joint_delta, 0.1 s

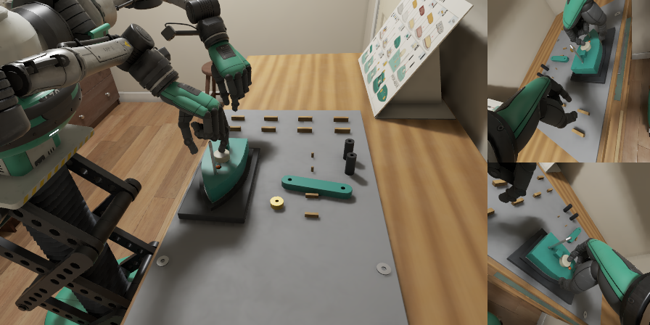R joints 112 22 -101 122 61 -91 92, 422 6 92, 4 -20 -98, 99 10 2, 25, tips 15 19 124, 14 75 125, 6 43 74, -10 40 66, -22 39 60. L joints 125 81 -118 129 92 -49 0, 426 199 90, 0 0 -100, -68 73 0, 13, tips 15 -28 125, 15 -66 126, 7 -44 73, -9 -40 66, -21 -39 59. Torso joints 228. Base. Camera 615 -492 442, -19 78 -60, 98 18 -9

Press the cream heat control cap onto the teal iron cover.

R500504505495510503490501t500500500i501500500m500500500r500500500l500500500 L500499500498501500499499t500499500i500500500m500500500r500500500l500500500 B500500500
